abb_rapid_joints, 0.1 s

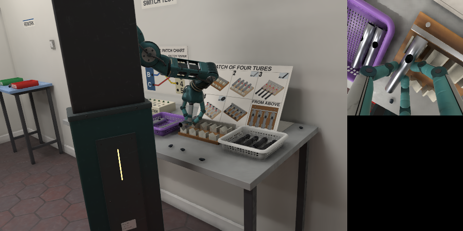R joints 94 27 49 43 -101 61, 150 -382 60, 14 8 -99, -90 -41 -16, 27, tips 0 -24 154, 18 10 152, -18 10 152. Torso joints 829. Base. Camera -962 108 458, 90 -33 -29, -37 -93 -8
MoveAbsJ [93.5,26.6,49.3,42.7,-101.3,60.9], vmax, fine, tool0;
g_MoveTo 26.9;
Set_thumb [0.0,-24.4,153.5];
Set_index [17.6,10.2,152.3];
Set_middle [-17.8,10.3,152.3];
Set_torso [828.5];
Set_base [0.0,0.0,0.0];

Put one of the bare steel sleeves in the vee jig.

MoveAbsJ [93.4,27.8,43.9,42.0,-97.4,58.0], vmax, fine, tool0;
g_MoveTo 12.4;
Set_thumb [0.0,-16.2,150.0];
Set_index [14.8,5.3,150.6];
Set_middle [-15.8,6.3,151.4];
